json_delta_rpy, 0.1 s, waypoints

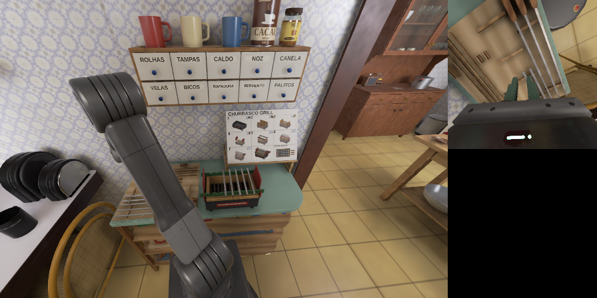R 500 207 145, 0 -1 -100, -86 52 0, 18. Base. Camera -84 -19 749, 77 -18 -61, -23 -97 0

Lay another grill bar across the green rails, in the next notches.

{"arm": {"position": {"x": 6.0, "y": 25.6, "z": -16.7}, "rotation": {"roll": 0.4, "pitch": -0.1, "yaw": 5.3}}, "base": {"forward": 0.1, "left": 0.4, "turn_left": 0.1}}
